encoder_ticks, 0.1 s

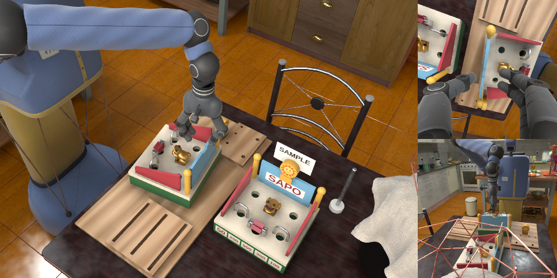R joints 128 18 -121 95 -71 34 -30, 789 -54 243, -1 -1 -100, -98 -21 1, 47, tips 0 -35 177, 15 34 178, -15 34 178. Torso joints 566. Base. Camera 1229 -755 1139, -34 58 -74, 84 54 3
3504,2257,674,3129,1246,2438,1711,47,0,-35,177,15,34,178,-15,34,178,566,0,0,2048

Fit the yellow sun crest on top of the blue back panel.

3489,2218,699,3118,1248,2443,1772,47,0,-35,177,15,34,178,-15,34,178,565,0,0,2048
